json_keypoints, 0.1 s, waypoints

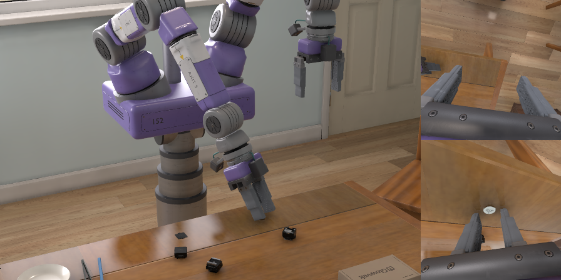R 584 -35 22, 41 23 -88, -50 87 0, 34. L 461 187 243, 0 0 -100, 0 100 0, 94. Camera 1715 -679 691, -85 39 -36, 42 91 -2
{"right": {"points": [535.0, -62.5, 127.6, 597.4, -58.0, 21.7, 570.4, -11.1, 21.6]}, "left": {"points": [460.6, 186.6, 363.4, 460.6, 243.6, 243.5, 460.6, 129.6, 243.4]}}

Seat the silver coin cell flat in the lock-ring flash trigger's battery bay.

{"right": {"points": [535.4, -61.7, 121.9, 597.6, -57.3, 15.9, 570.9, -10.2, 15.9]}}
